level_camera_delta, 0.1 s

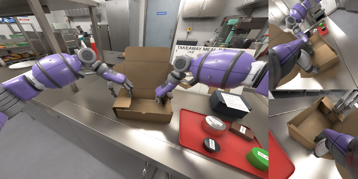R 172 349 354, 32 95 2, -95 32 4, 4, tips 16 38 123, 22 57 124, 3 57 124, -12 54 119. L -63 286 355, 19 98 -2, -97 19 12, 60, tips 15 -10 125, 21 -85 126, 4 -84 125, -13 -85 122. Base. Head 13 36. Camera 1271, 0 58 81, 100 0 0

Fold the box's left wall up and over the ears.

R500501500500500499496t501538478i498484493m501492496r501496499 L505506501499500492502t500501500i500500500m500498500r500499500 B500500500
